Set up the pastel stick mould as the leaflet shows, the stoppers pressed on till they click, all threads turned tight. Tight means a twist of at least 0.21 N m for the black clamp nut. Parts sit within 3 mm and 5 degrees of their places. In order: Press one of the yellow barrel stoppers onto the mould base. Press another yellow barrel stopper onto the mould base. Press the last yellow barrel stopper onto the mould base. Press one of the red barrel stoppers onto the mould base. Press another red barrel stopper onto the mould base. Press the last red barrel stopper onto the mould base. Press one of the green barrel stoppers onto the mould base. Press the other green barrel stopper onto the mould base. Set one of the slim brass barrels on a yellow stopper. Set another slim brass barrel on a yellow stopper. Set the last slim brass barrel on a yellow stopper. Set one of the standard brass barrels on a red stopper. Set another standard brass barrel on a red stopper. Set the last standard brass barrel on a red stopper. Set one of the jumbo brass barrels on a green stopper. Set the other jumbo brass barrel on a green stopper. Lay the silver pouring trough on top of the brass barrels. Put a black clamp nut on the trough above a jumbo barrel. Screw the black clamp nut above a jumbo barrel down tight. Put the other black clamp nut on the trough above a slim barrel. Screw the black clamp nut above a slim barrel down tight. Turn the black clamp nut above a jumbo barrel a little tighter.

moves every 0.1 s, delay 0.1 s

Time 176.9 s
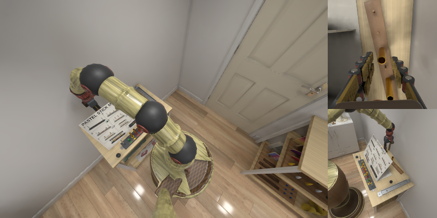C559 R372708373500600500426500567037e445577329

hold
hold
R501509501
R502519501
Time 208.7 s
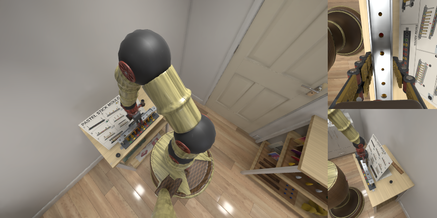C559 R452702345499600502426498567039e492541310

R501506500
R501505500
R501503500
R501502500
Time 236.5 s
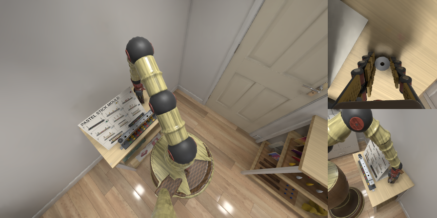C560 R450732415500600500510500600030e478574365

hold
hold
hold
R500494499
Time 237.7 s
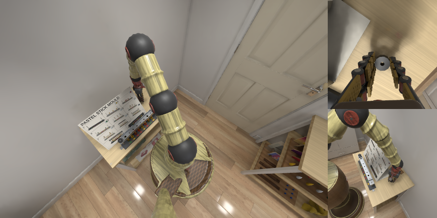C559 R450725416500600500510500599029e479570362

R514482487500490500500
R519474481500486500500
R521472477500484500500
R522472475500482500500
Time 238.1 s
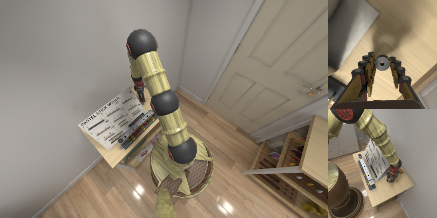C560 R455720411499600500498500600029e483564358

R521472474499482499500
R520472474499482499500
R519472473499482499500
R519473472499482500500
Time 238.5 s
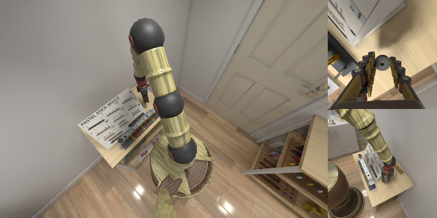C559 R463709401499600501473499596029e489552349

R519473471499482500500
R520474471499482499500
R520475470500481499500
R520476470500482500500
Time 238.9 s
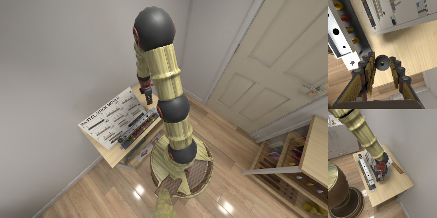C559 R471698390499600500449499586029e496542337

R519477470499483500500
R516481474499485499500
R512486480499488499500
R507492489
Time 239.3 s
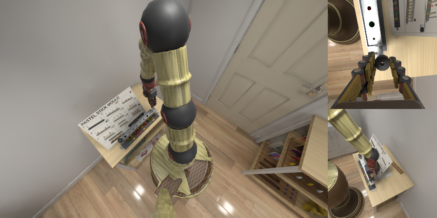C559 R478689379500600501430499571029e503534325

R503497496499498500500
hold
hold
hold
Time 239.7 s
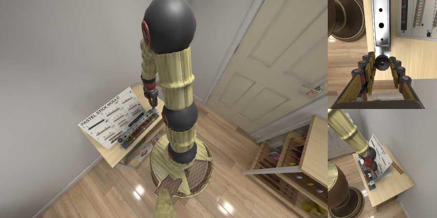C559 R480688376500600499426500567029e504533323

hold
R502498499
R502498499
hold
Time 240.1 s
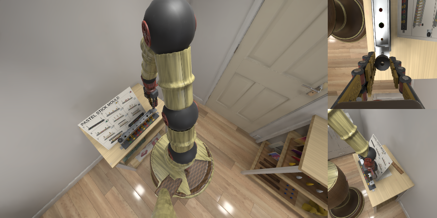C559 R480688376500600500426500567029e504533322

hold
hold
R502507500
R503516501
R502522501
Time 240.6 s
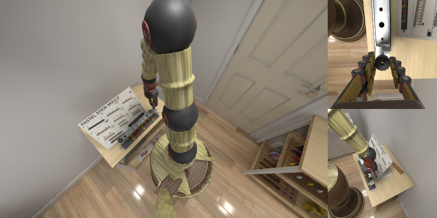C559 R480689377500600500426500567029e504533323

R501522500
R501518499501500500500
R501512498
R501507498
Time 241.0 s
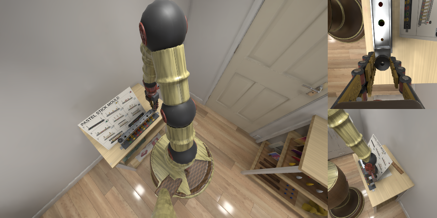C559 R481698377500600499426501567029e501537331

R500504499
R500504499
R500503499
hold
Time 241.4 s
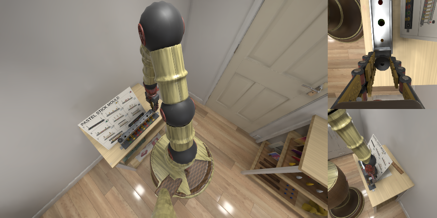C559 R481701377500600500426500567029e500539333

hold
R501499499
hold
hold
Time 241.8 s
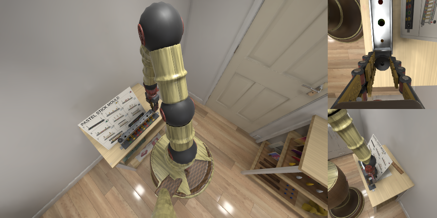C559 R481702377500600500426500567029e500539334

hold
hold
R500499499
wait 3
R501500499
R501502499500500500512
R500502499
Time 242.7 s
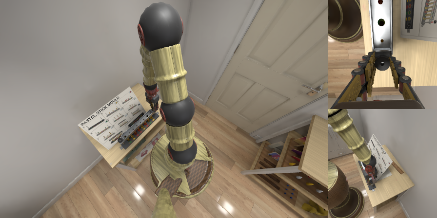C559 R481703377500600500426500567029e499539334

hold
R501499499
hold
hold
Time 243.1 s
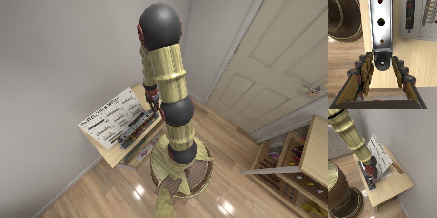C559 R481703377500600500426500567042e499540335

R500497499
R500490499
R500483499499500501460
R501483499495500503460
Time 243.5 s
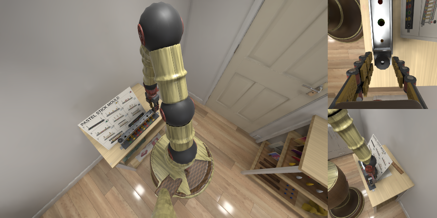C559 R481701377500600500426500567042e500539334

R501490499489500504460
R499495501486500506500
R499498502485500506500
R500498501486500507460
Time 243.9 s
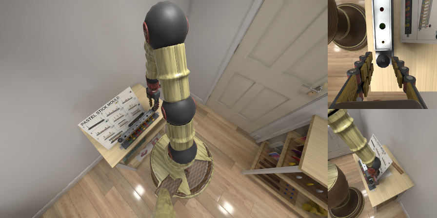C559 R480697377494599485426505567038e503539336

R500497499486500507500
R500498499486500507500
R499500499487500506500
R499503499491500503500
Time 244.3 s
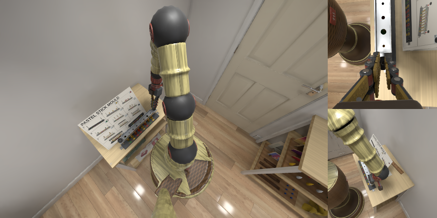C559 R480697378485593466425511565005e505544345

R500504499
R500504498
R501504496
R503502492
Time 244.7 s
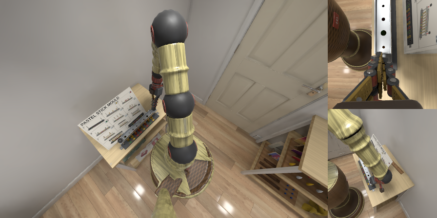C559 R480699377483590461424514564000e505548350

R504502486
R500502483
R493502483
R486502489
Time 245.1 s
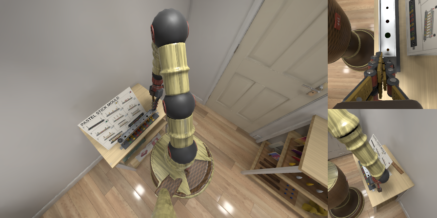C559 R480699374483591461425514564000e505547348

R483502497
R486503506
R492503513500500501500
R501502515
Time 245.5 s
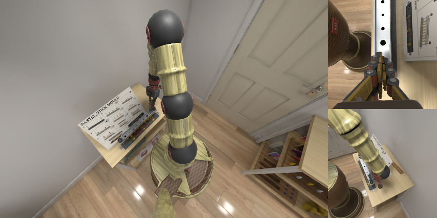C559 R475699374484590461425515564000e502548349

R509502513
R515502506
R517502499
R514502491
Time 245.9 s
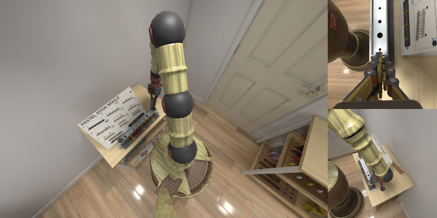C559 R479699378483590460425514564000e504549351

R509503485
R500503482
R492502482
R486502489
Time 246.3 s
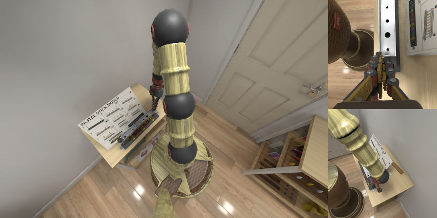C559 R480699374483591461425513564000e505547349

R484503497
R487503506
R492503512
R500502514
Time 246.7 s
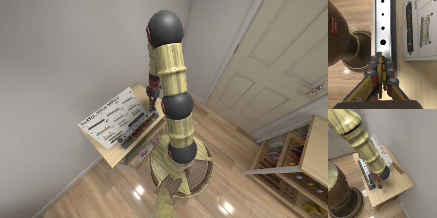C559 R475699374484590461425514564000e502548349

R508502513
R514503507
R517503499
R514502490
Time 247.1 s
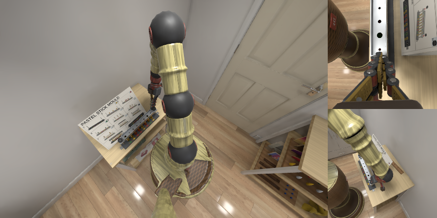C559 R478699379483590460425514564000e504549351

R509503485
R501503482
R493503482
R486502489
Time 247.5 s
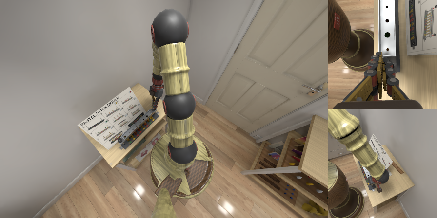C559 R480700374483591461425513564000e505548349

R483502497
R486503506
R492503512
R501503514
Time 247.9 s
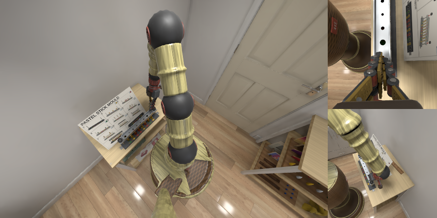C559 R475700375484590461425514564000e502548349

R508502513
R514502507
R517503499
R515503490
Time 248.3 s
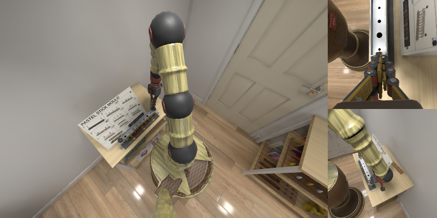C559 R478700379483590460425514564000e504549351

R509503484
R500502482
R492502483
R486503489
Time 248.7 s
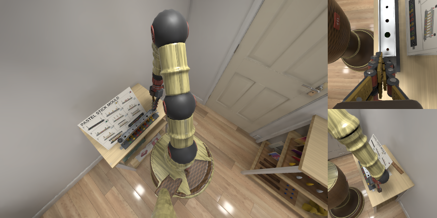C559 R480700374483591461425513564000e505548349

R484503495
R489503499
R495502499
R499502498
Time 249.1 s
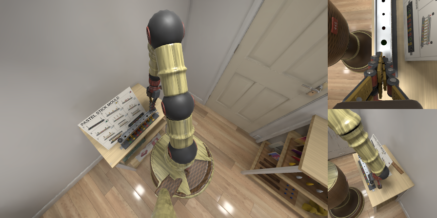C559 R476700373484591461425514564000e502548348

hold
R499502499
R497503504
R496505510
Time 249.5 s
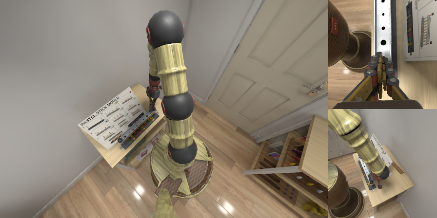C559 R475700373483590461425514564000e502548348

R500505514
R507505513
R513505507
R516505501
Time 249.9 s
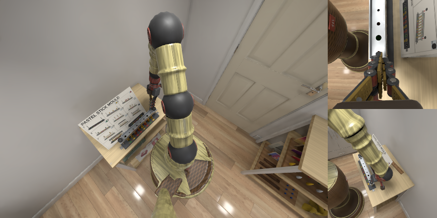C559 R476700378483590460425514564000e503550351

R515505493
R512505486
R504505482
R497505481
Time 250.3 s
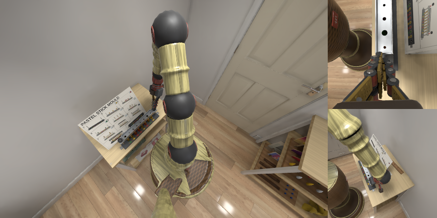C559 R481700376483591461425513564000e506549350

R489505485
R484505491
R484505501
R488505508
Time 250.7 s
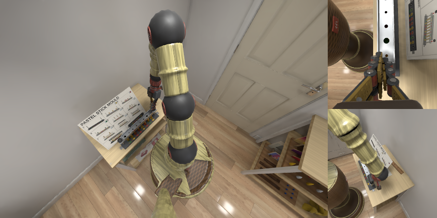C559 R476700373484591461425514564000e503548349

R496505513
R503505514
R510505510
R515505505
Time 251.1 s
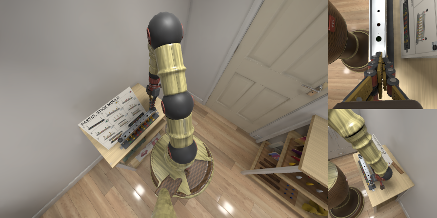C559 R476700378484590460425514564000e502550351

R516505497
R515505490
R509505484
R502505480
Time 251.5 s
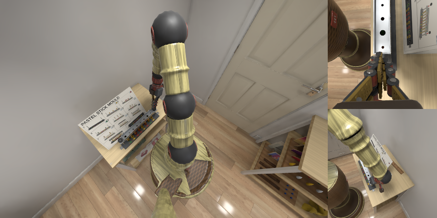C559 R481700377483591462425513564000e506549350

R494505481
R488505485
R484505494
R485505502
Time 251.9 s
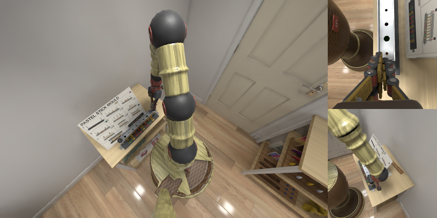C559 R477700373483591462425513564000e503548348

R490505509
R497505514
R505505514
R511505511
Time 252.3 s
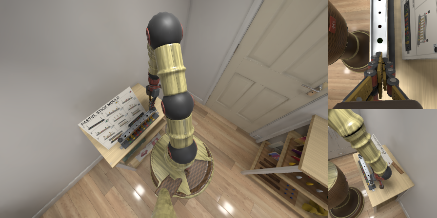C559 R475700377484590460425515564000e502550351

R511503506
R507500502
R504496499
R503492497502498500540
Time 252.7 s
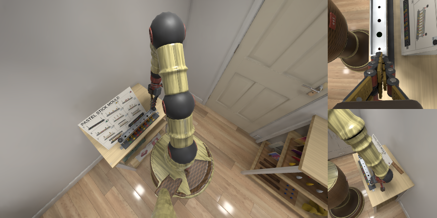C559 R478700379483590460425514564000e504550351

R503489497509487500540
R503491498517474500540
R503495498521467499540
R504500499521466499540
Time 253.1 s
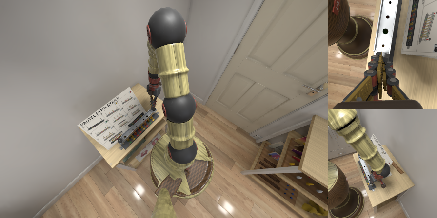C559 R479697378491596472411505546000e503545344

R505504500521466499540
R504506501520468499500
R502507500513480499500
R501509499506492500500
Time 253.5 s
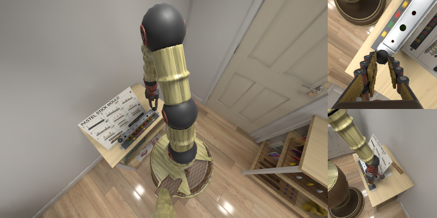C559 R481700379500600498400500503028e501540334

R501510500
R501508500500500500460
R501503499
R500500498
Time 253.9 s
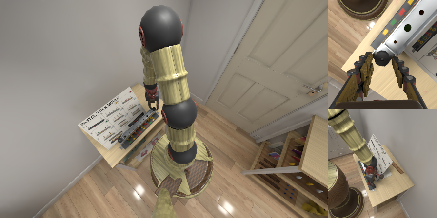C559 R481704379500600500400500500040e500541335

hold
hold
hold
hold
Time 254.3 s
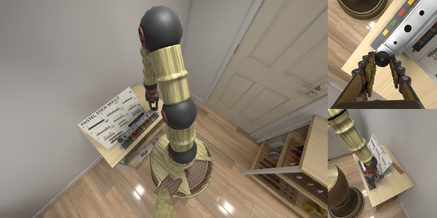C559 R481704379500600500400500500029e499541335

hold
R501499499500503500500
R501499499500518500500
R502498499500535500500
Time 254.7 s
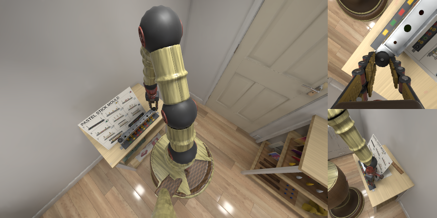C559 R481704379500600500400500503028e500541335

R503498499500545500500
R503498498500546500500
R503498498500546500500
R502498497500543499500
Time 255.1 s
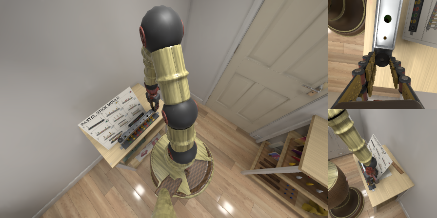C559 R482704378500600500420500560028e500541335

R502498498500529499500
hold
hold
R501498499500501500500
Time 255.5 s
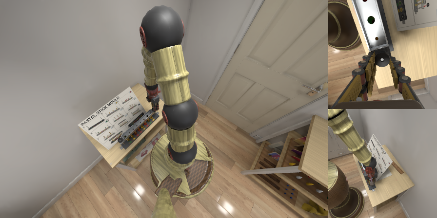C559 R482704378500600500444500583028e501541335

hold
R501498499500501500513
hold
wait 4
R500499499
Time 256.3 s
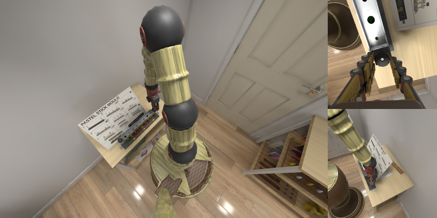C559 R482704378500600500444500583036e500541335

hold
R500499499500497500500
R500499500500482500500
R499498500500465500500
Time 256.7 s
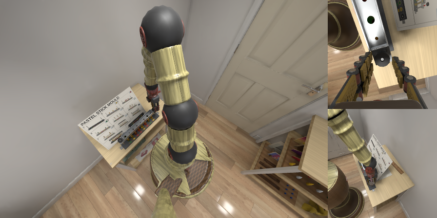C559 R482704378500600500443500582041e500541335

R498498501500456500500
R498498500500454501500
R498499500500454501500
R498499499500458500460
